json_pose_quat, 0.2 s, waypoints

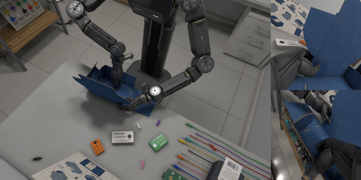R 429 7 824, -21 -10 -97, 88 40 -23, 71, tips 13 -3 104, 18 80 106, 3 83 105, -11 82 102, -23 81 89. L 572 102 851, 14 -93 -34, -99 -15 0, 2, tips 15 -38 100, 18 -54 105, 3 -52 104, -11 -51 102, -23 -52 92. Base. Camera 921 375 1740, -44 -23 -86, -51 86 3
{"right": {"position": [0.429, 0.007, 0.824], "rotation": [0.063, -0.537, -0.835, 0.099], "gripper": 0.071, "thumb": [0.013, -0.003, 0.104], "index": [0.018, 0.080, 0.106], "middle": [0.003, 0.083, 0.105], "ring": [-0.011, 0.082, 0.102], "little": [-0.023, 0.081, 0.089]}, "left": {"position": [0.572, 0.102, 0.851], "rotation": [0.374, 0.620, -0.536, 0.435], "gripper": 0.002, "thumb": [0.015, -0.038, 0.100], "index": [0.018, -0.054, 0.105], "middle": [0.003, -0.052, 0.104], "ring": [-0.011, -0.051, 0.102], "little": [-0.023, -0.052, 0.092]}, "base": [0.000, 0.000, 0.000]}

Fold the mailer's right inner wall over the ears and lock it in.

{"right": {"position": [0.427, 0.007, 0.815], "rotation": [0.074, -0.533, -0.835, 0.111], "gripper": 0.079, "thumb": [0.013, -0.002, 0.104], "index": [0.018, 0.079, 0.106], "middle": [0.007, 0.099, 0.104], "ring": [-0.011, 0.081, 0.102], "little": [-0.023, 0.082, 0.089]}, "left": {"position": [0.569, 0.101, 0.849], "rotation": [0.376, 0.619, -0.537, 0.432], "gripper": 0.000, "thumb": [0.015, -0.037, 0.100], "index": [0.018, -0.053, 0.104], "middle": [0.003, -0.052, 0.103], "ring": [-0.011, -0.052, 0.102]}}
